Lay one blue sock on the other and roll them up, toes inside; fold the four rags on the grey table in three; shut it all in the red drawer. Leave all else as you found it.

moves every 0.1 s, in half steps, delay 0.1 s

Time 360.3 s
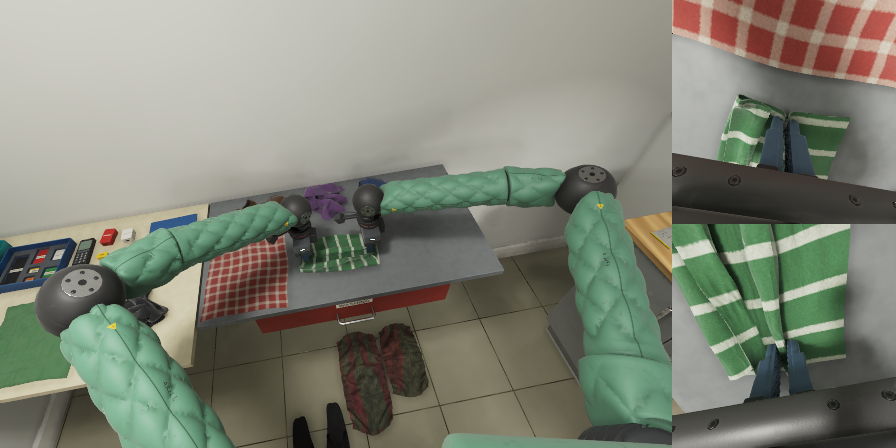C549 R512723417500600501487499599010e635647393 L463723410500600500487500599005e394617316

R502502499
L499504498
R502504499
L501502497
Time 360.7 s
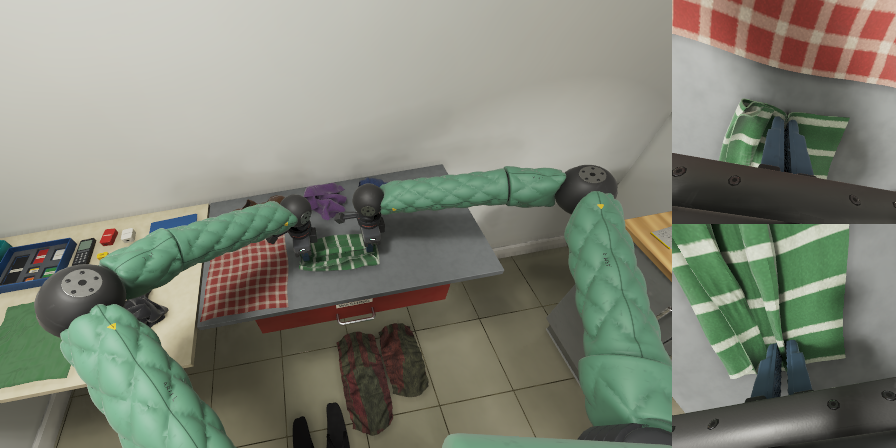C549 R512723417500600500487500599009e635647393 L463723410500600500487500599003e394617316

hold
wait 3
R502498499500502500500 L499496498
R501492497 L501492497
R502488496 L501488497
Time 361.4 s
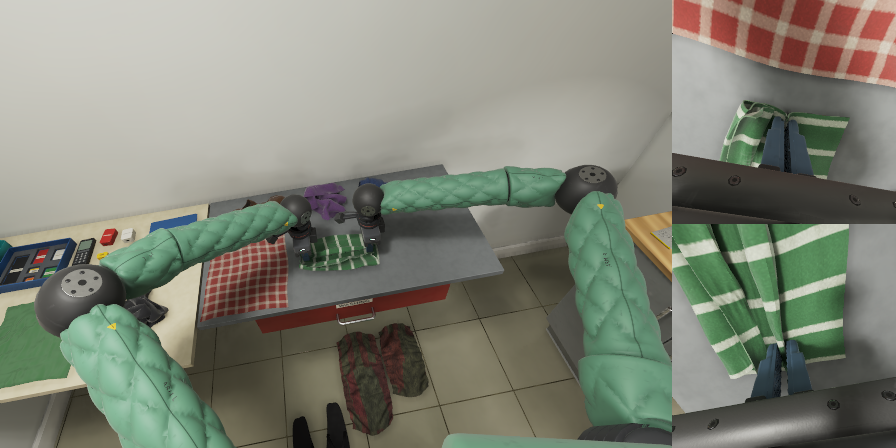C549 R512723417500600500487500599008e635647393 L463723410500600500487500599003e394617316

R502486496 L501484497
R502486496 L501484494
R501486494 L501486494
R499486496 L499488496
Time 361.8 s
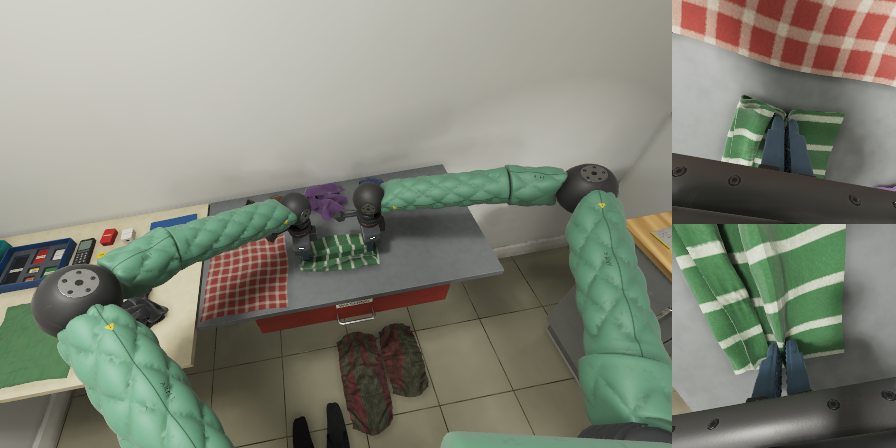C549 R513721416500600500488500599007e635646393 L463721410500600500487500599003e393616315

R501488497 L501488497
R501492497 L501490497
hold
R502496499
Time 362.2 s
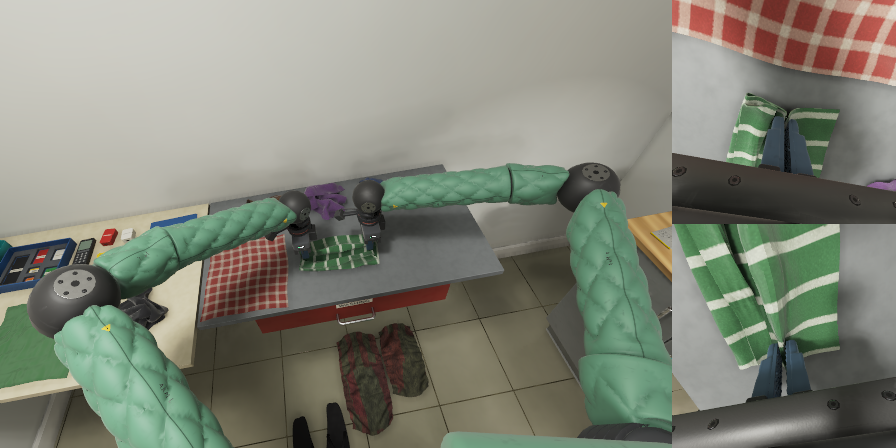C549 R513719416500600500488500599007e636645393 L463719409500600500487500599003e393615315

hold
R501494497 L501494497
R502478492 L500478493
R503460486 L500460486
R503450483 L502452482
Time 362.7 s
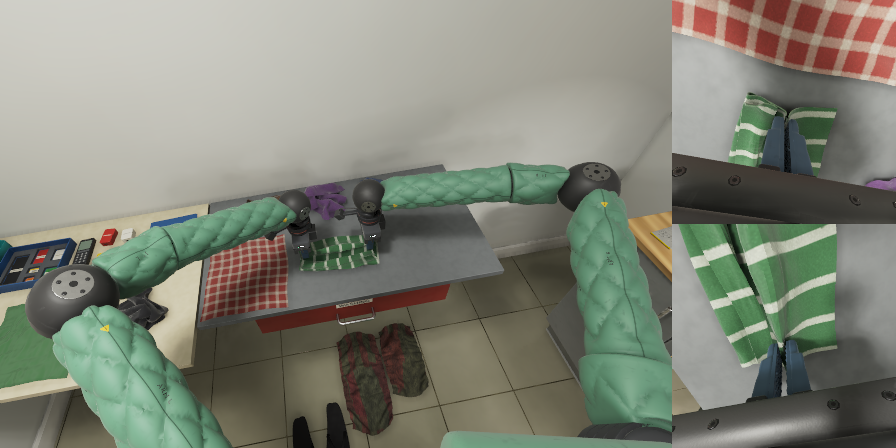C549 R513717415500600500488500599007e636644392 L463717409500600500487500599003e393614314

R502450482499500498500 L503452483
R503452483 L502452484
R504454485e496482498 L502454484
R503452483e498478497 L503454483
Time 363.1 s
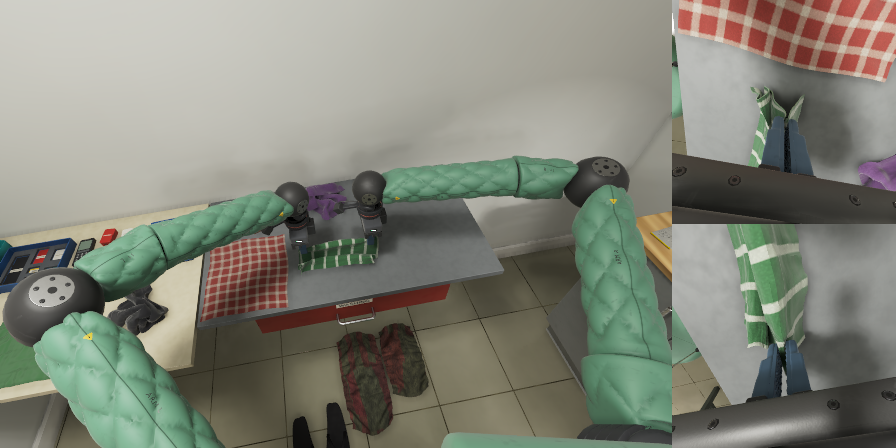C549 R513707412500600500487500599007e637640391 L463707405500600500487500599003e391609309

R502452482 L502452482
R503454479 L503456476
R504460473 L504460473e501486490
R504462471 L503462472
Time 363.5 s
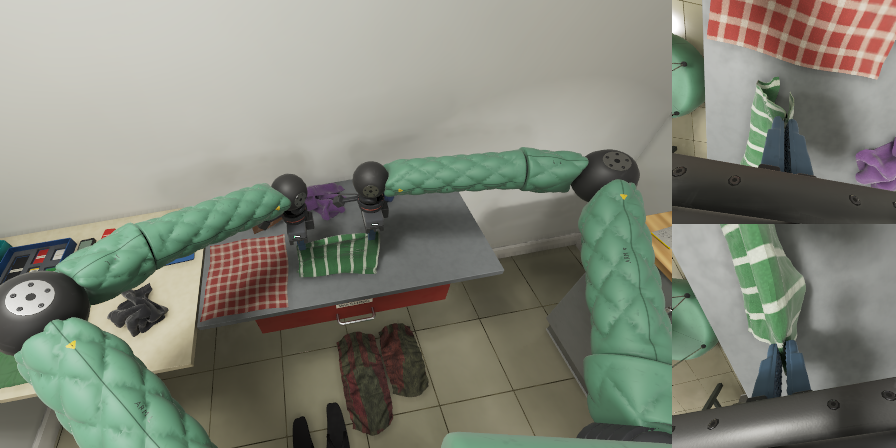C549 R514697408500600500488500599007e638634390 L464697401500600500487500599003e390605305

R504460471 L504460471
R504460471 L504460471
R504462471 L503462469
R504462471 L503462472
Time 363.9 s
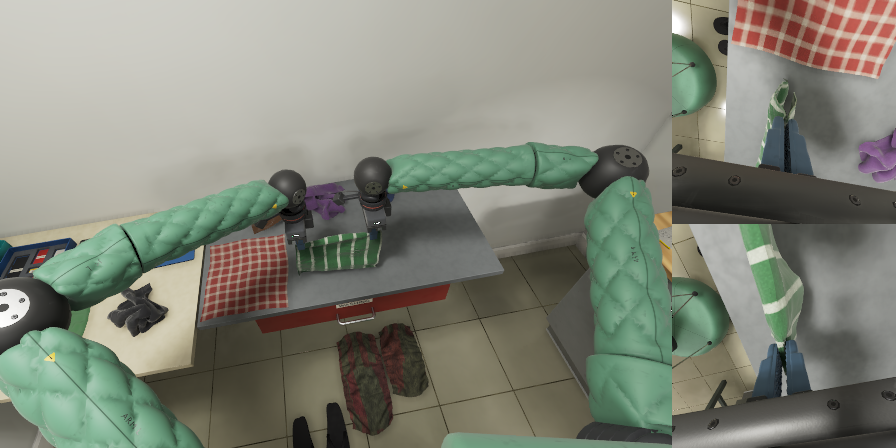C549 R514689402500600500488500599007e640630389 L465689395500600500487500599003e389600299

R503462469 L504462471
R505466468 L506466465
R507472464e499486496 L504470463
R506474462 L504474463
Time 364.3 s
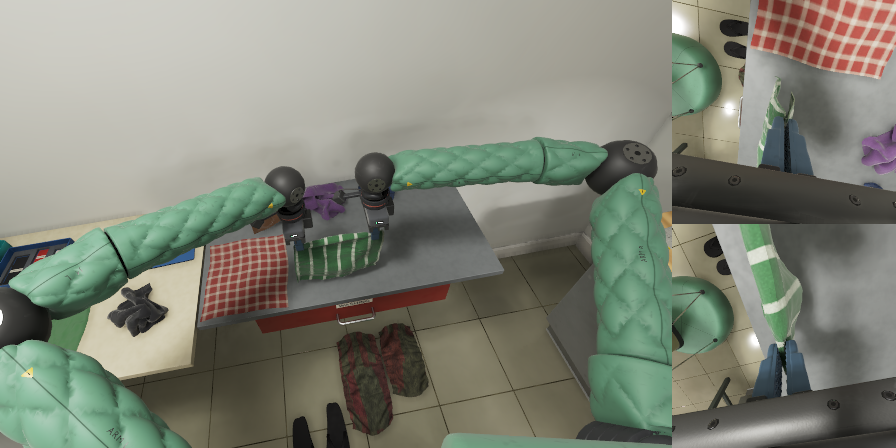C549 R515681396500600500488500599007e641626387 L466681389500600500487500599003e387597293

R506476465 L504476466e498492489
R504484478 L504484478
hold
R502498499500498500500
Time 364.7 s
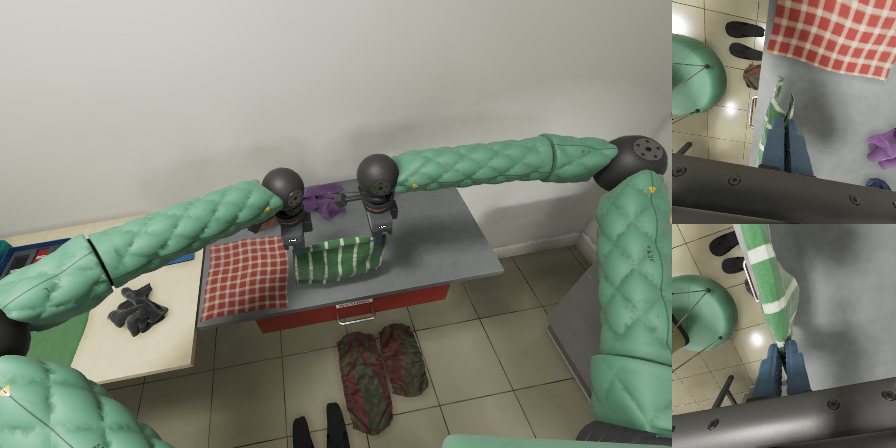C549 R516677389500600500488500599007e642623386 L467677382500600500487500599003e385595289

L500498500
hold
hold
R502496499
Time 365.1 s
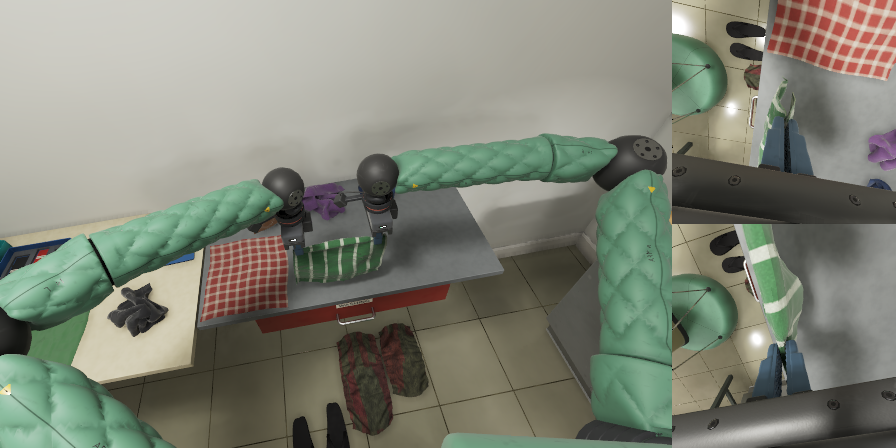C549 R516677389500600500487500599007e642623386 L466677382500600500487500599003e385595289

hold
L502496499
hold
hold
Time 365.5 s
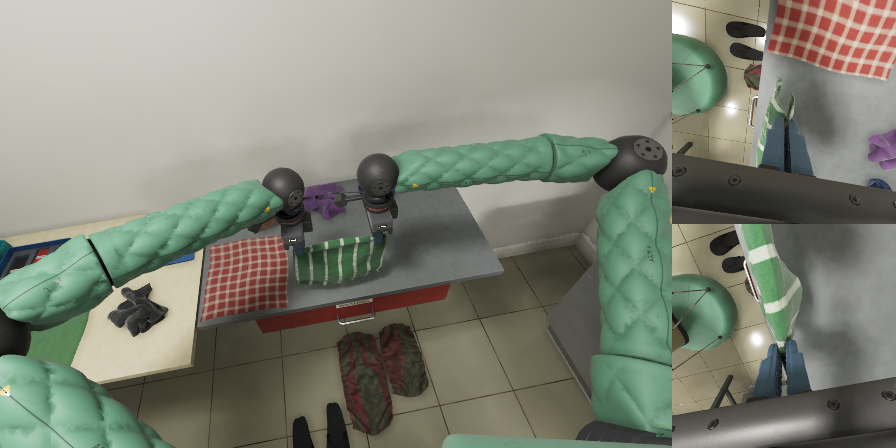C549 R516677389500600500487500599007e642623386 L467677382500600500487500599003e385595289

hold
hold
L501498497
hold
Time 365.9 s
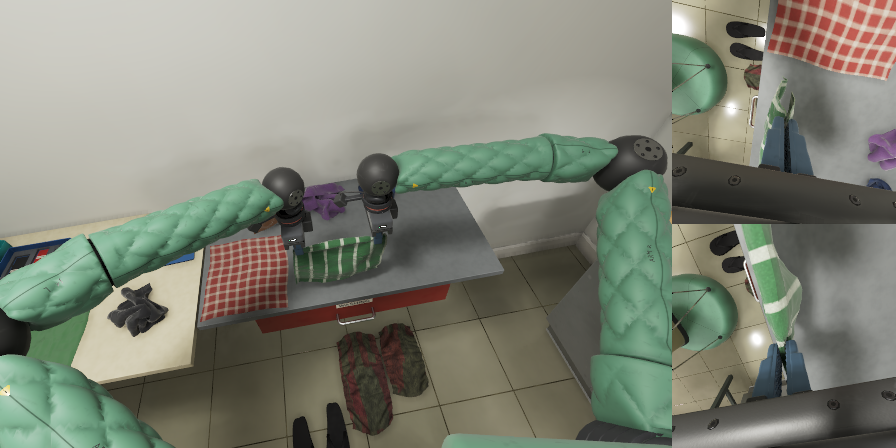C549 R516677389500600500487500599007e642623386 L467677382500600500487500599003e385595289

hold
hold
hold
hold
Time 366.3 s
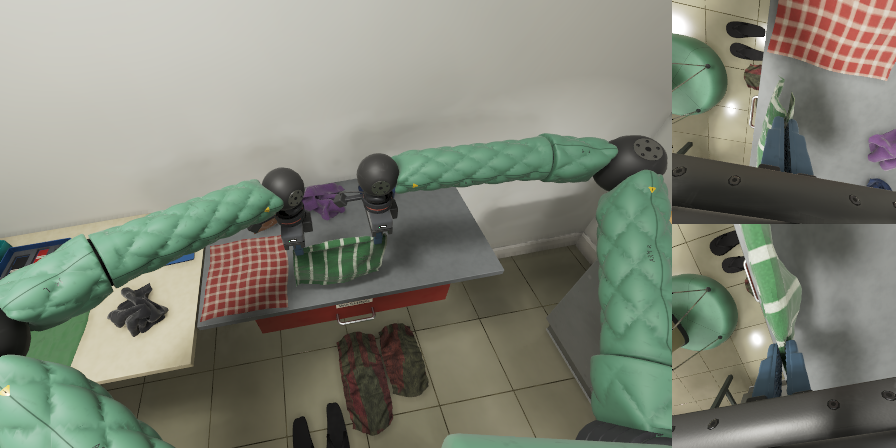C549 R516677389500600500487500599007e642623386 L467677382500600500487500599003e385595289

hold
hold
hold
hold
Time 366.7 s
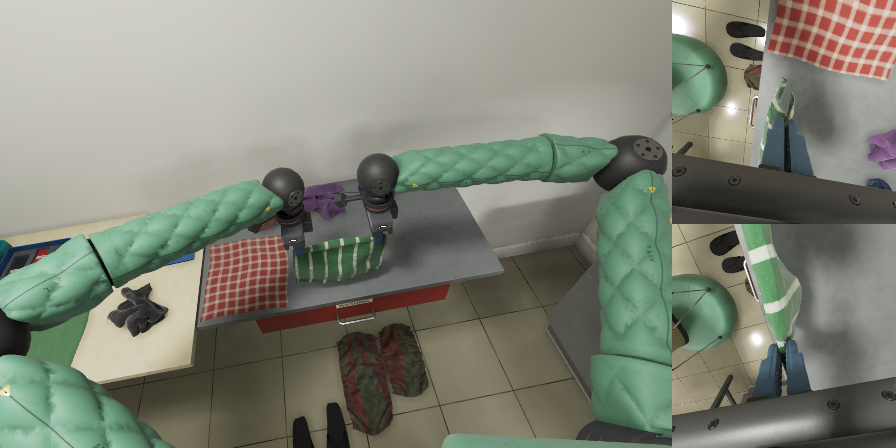C549 R516677389500600500487500599007e642623386 L467677382500600500487500599003e385595289

hold
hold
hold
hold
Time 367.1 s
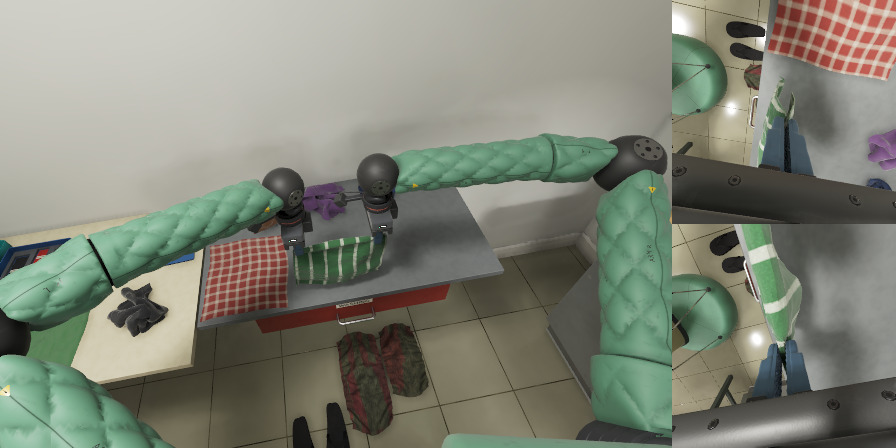C549 R516677389500600500487500599007e642623386 L467677382500600500487500599003e385595289

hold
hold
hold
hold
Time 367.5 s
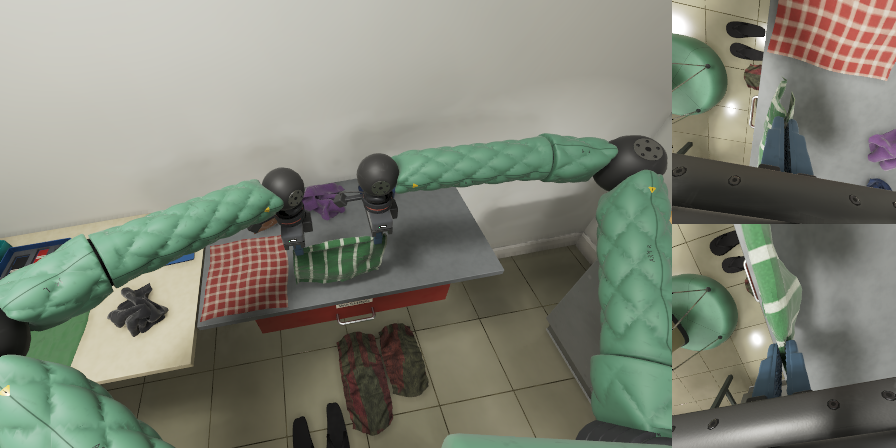C549 R516677389500600500487500599007e642623386 L467677382500600500487500599003e385595289

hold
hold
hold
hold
R503502491 L503500491
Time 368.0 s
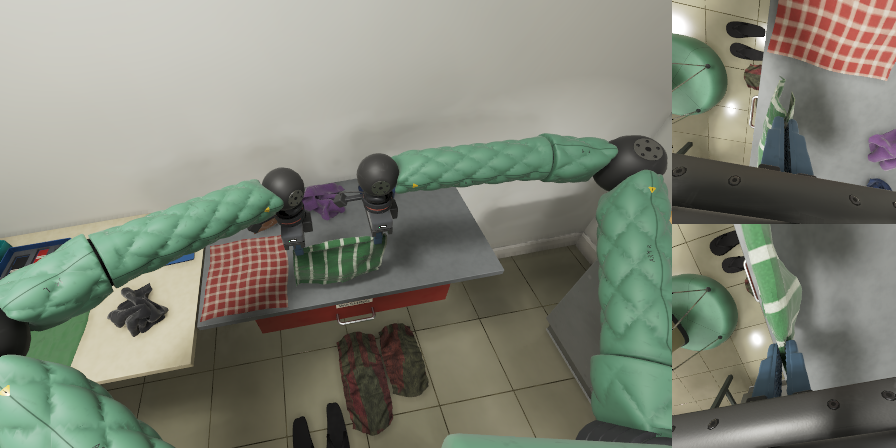C549 R516677389500600500487500599007e642623386 L467677382500600500487500599003e385595289

R505506482 L505504482
R504506478 L504506478
R504506481500502500500 L502508482
R503512493 L500512493
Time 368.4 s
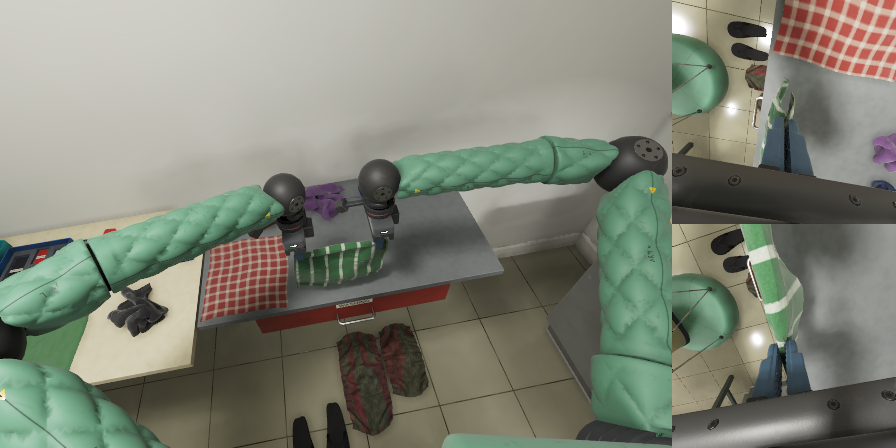C549 R516678386500600500487500599007e642623386 L467679379500600500487500599003e384595287

R501518504 L501518504
R501522512 L501520509
R501522512 L499520510
R500518514 L500518514
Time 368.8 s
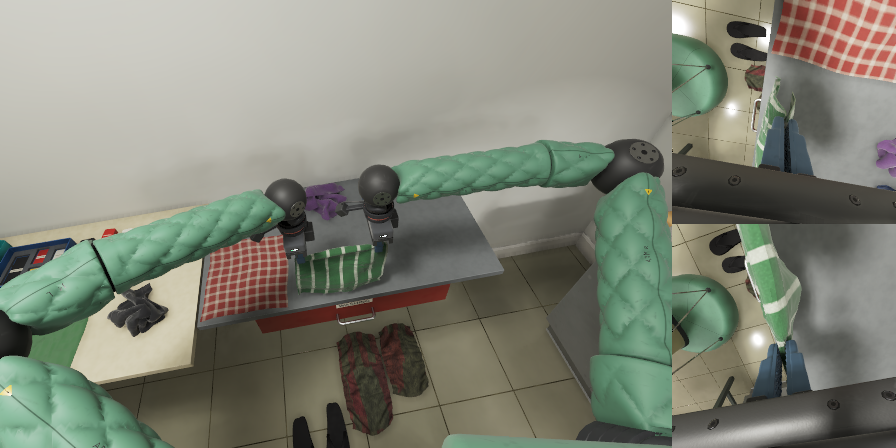C549 R516683387500600500488500599007e642625387 L467683380500600500487500599003e384597289

R499514517 L499516517
R499516517 L498516518
R498518518 L496516519
R499518520 L497516521
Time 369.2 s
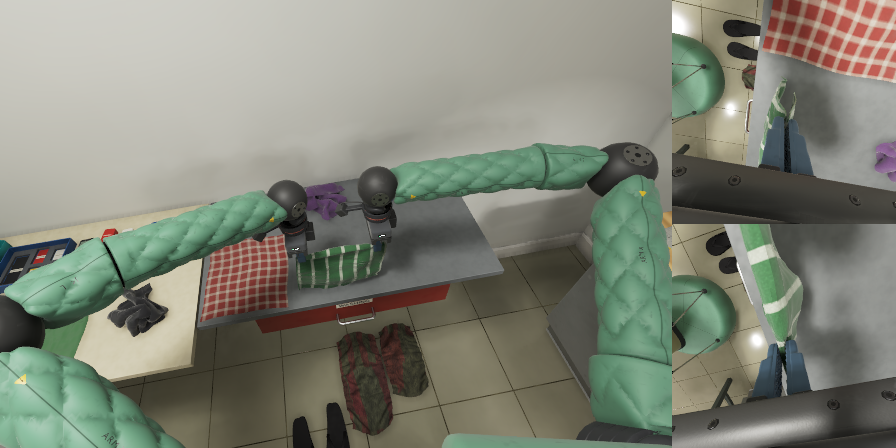C549 R516687391500600500488500599007e642628387 L466687384500600500487500599003e385599292

R499514520e492510506 L499516520e513510527
R499514520 L499516520
R499516520 L498516518
R499518520 L498516518
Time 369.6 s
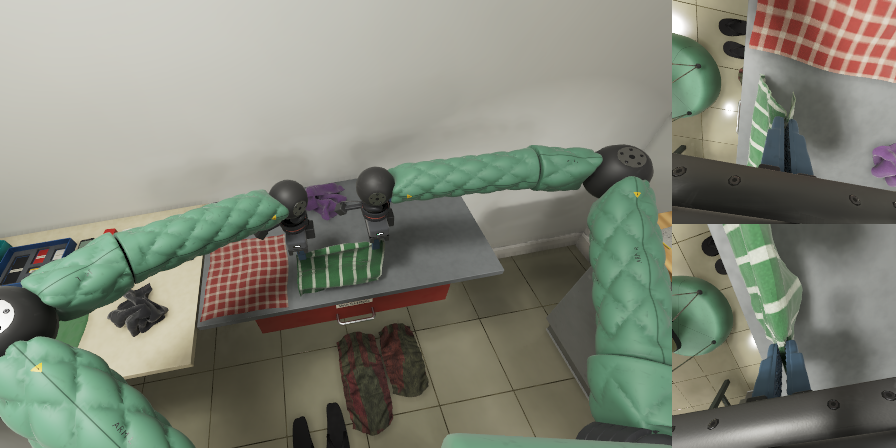C549 R515692396500600499488501599007e641630388 L466692389500600500487500599003e387600296

R499516520 L499516520
R499516520 L497516521
R498516523 L497518524
R498516526 L498518526
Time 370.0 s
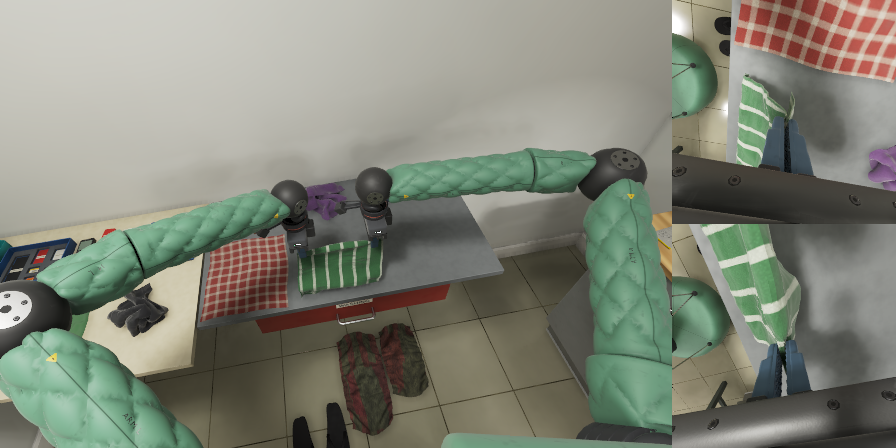C549 R515696401500600499488501599007e640633389 L465696394500600500487500599003e388603300

R498516526 L498516526
R498518526 L496516527
R498516526 L497516524
R498516526 L497516524
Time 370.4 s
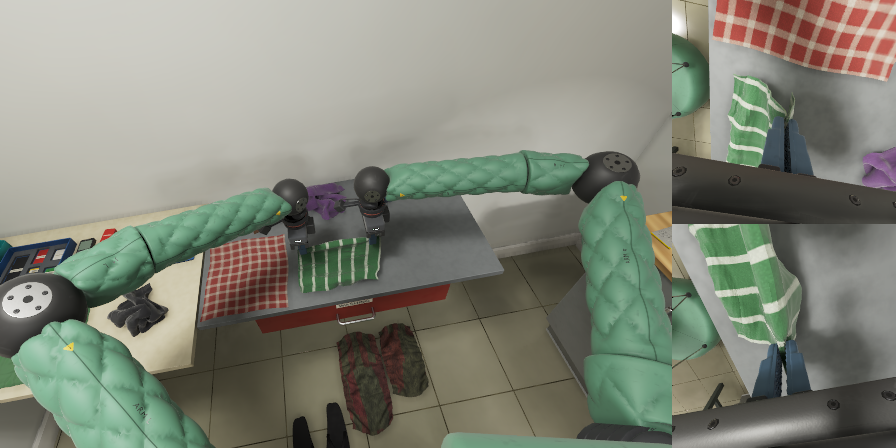C549 R514700407500600500488501599007e639636390 L464701400500600500487500599003e390605305

R498514523 L498514523
R499508513 L499508513
hold
hold
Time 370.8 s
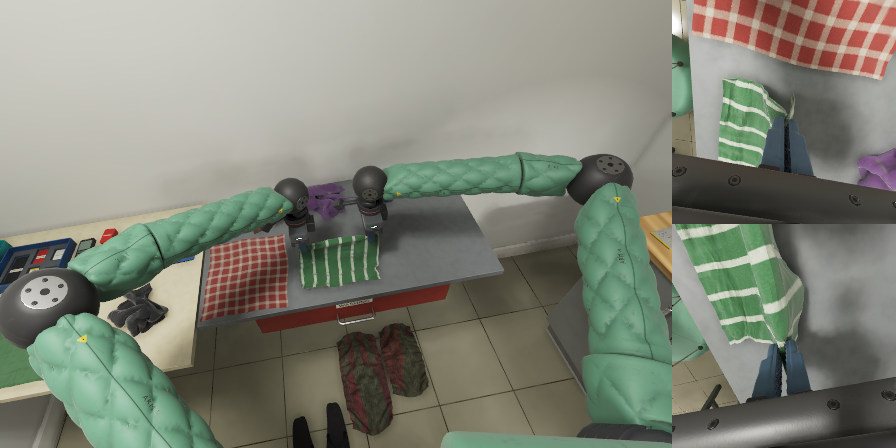C549 R513704411500600499488501599007e637638391 L464704405500600500487500599003e391608308

hold
R502498499
hold
hold
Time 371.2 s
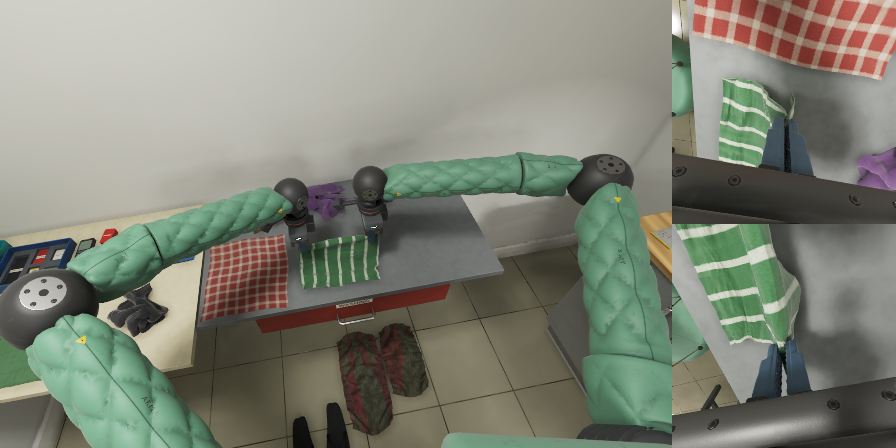C549 R513703411500600500488500599007e638638391 L464703404500600500487500599003e391608308

L501498497
hold
hold
hold
hold
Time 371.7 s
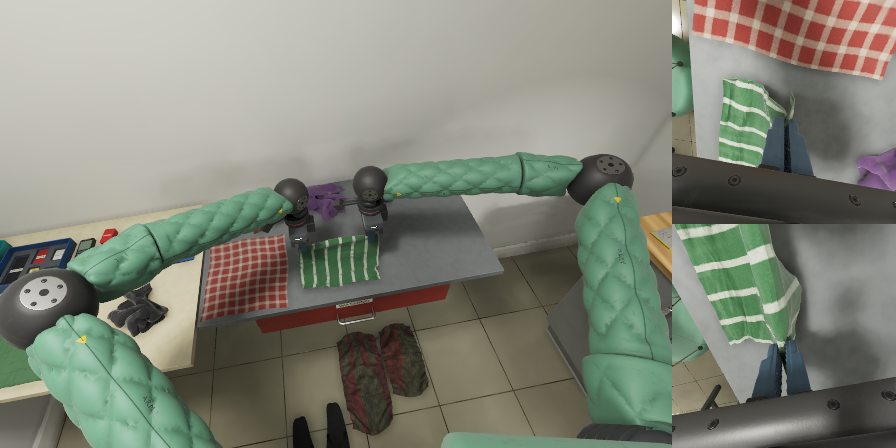C549 R513703411500600500488500599007e638638391 L464704404500600500487500599003e391608308

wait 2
R502500489511500502500 L501500490510500501500
R504502481521500503500e505490497 L502502482518500502500
R503502476524498503500 L503500476522500504500
R503500476524498503500 L503502476524500503500e491490482
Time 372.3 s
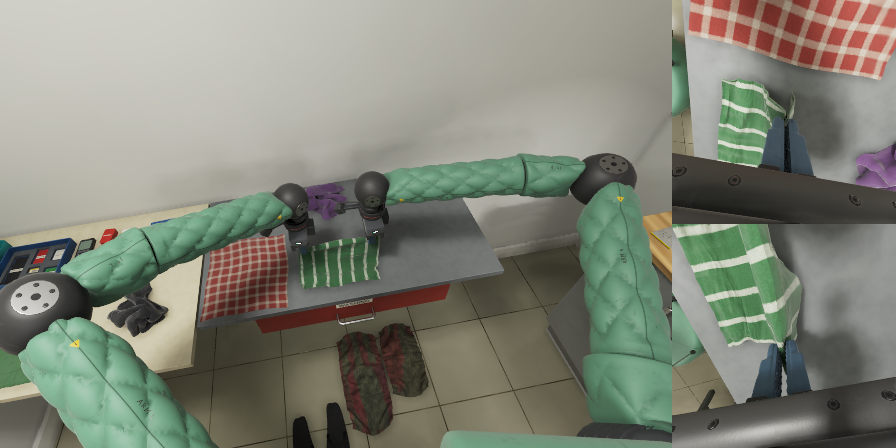C549 R514704409499600507488493599007e639636390 L464704403499600507487493599003e389607305

R504504478523500502500 L502504477524500503500e488496482
R503506479523500502500 L503506479521500503500e477518484
R501508480521500503500 L501508480521500503500e471540488
R502510482521500503500 L502510482521500503500e474536491
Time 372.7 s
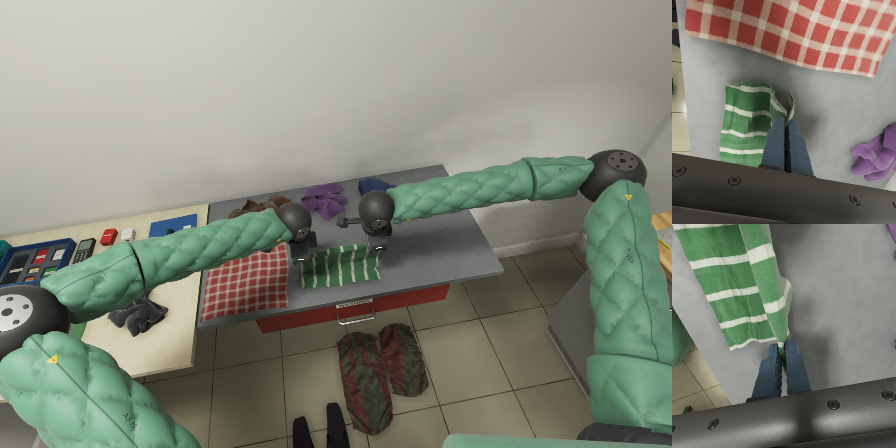C549 R514705405497597525487475596007e641634389 L465705398497597524487476596003e385606299

R504510481521500503500 L504512481521500503500e476538492
R505510482521500503500 L504510481521500503500e467556491
R505512482521500503500 L502510482521500503500e466564492
R502512482520500501500 L502512482521500503500e469566494
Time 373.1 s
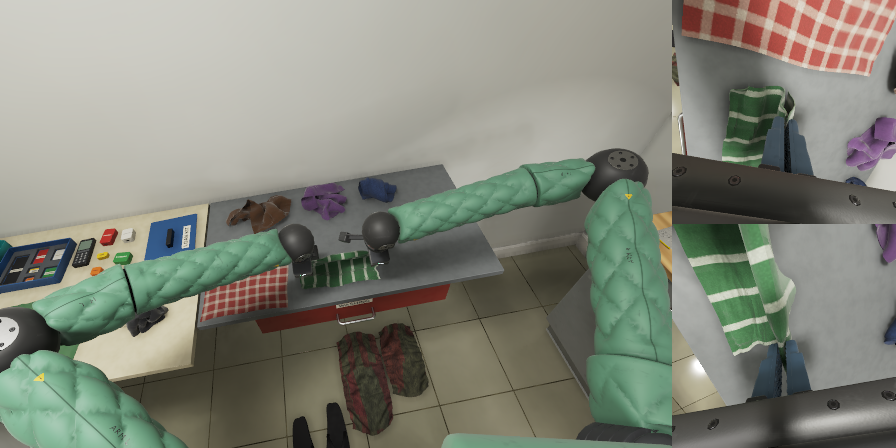C549 R515708401495592540488460591007e641633389 L465708394495592539488461591003e378614295

R504510481521500503500 L502512482521500503500e471570493
R505510482519500504500 L502512482519500504500e474568493
R504514485517500503500 L503514483517500503500e478566496
R503516486514500500500 L503514486516500502500e481562496
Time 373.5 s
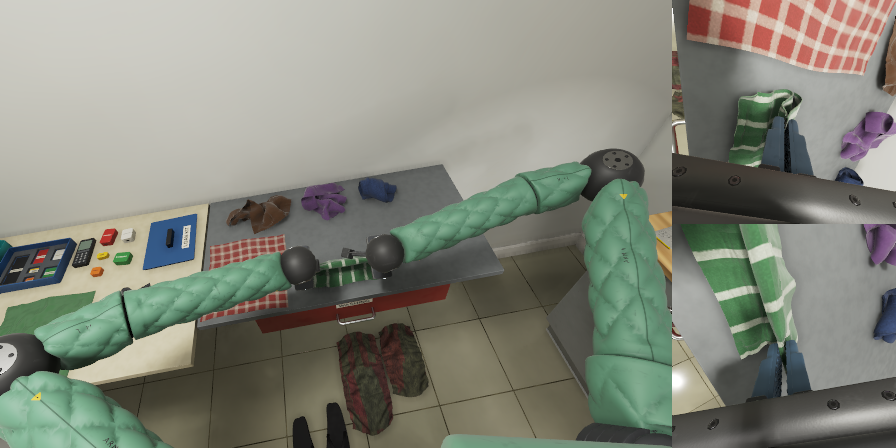C549 R515711397493584553489446584008e639634389 L466711390493585552489447584003e371627291

R503516486514500500500 L504516488516500502500e482580498
R504514488514500503500 L503516486514500503500e479596494
R504516485513500501500 L503516486514500503500e479600490
R504516485513500501500 L501514487514500503500e486592490
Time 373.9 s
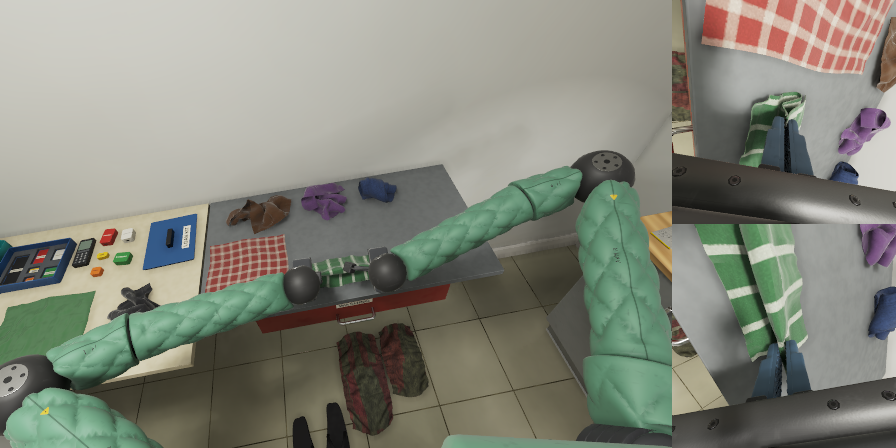C549 R515715394492578562490437577007e636636391 L466715387492579561490438578003e366644289

R503516491 L501516490e491558494
R503516498 L502516496e499530503
R503508501 L503508501e502512506
hold
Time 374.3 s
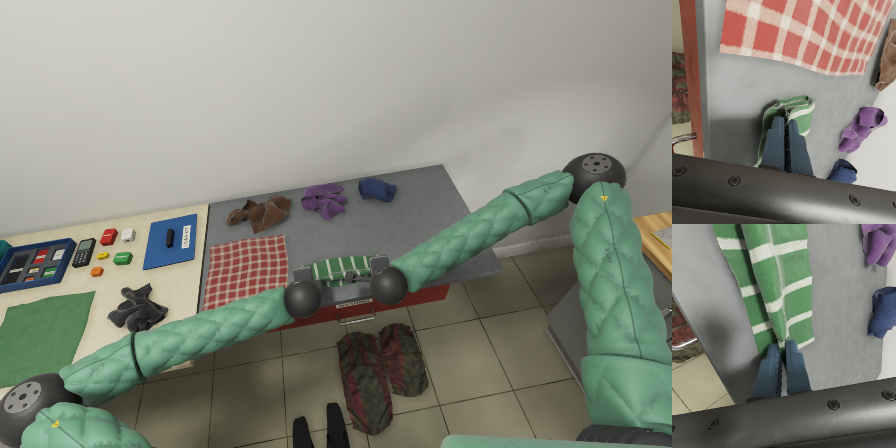C549 R516719393491574567490433573008e634638392 L466719386492575566491434574003e364657287

hold
hold
L501498497
R497498492497502499500 L496498493499498498500e501514497
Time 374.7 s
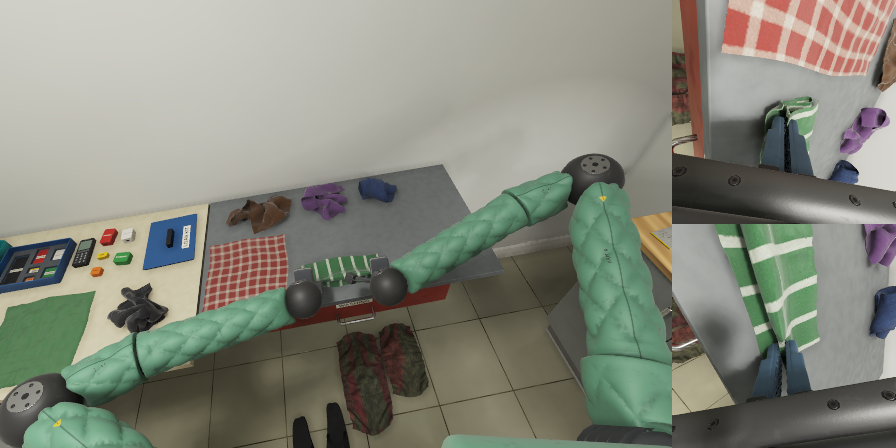C549 R516720393491574567490433573008e634638392 L466720386492575566491434574003e364657287

R492498488493502500505 L491498489496498498510e495522489
R493496490 L493496490497500499507e497524492
R499490496498500501511 L499490496498500501515e501522502
R502490496 L503490498e501522504
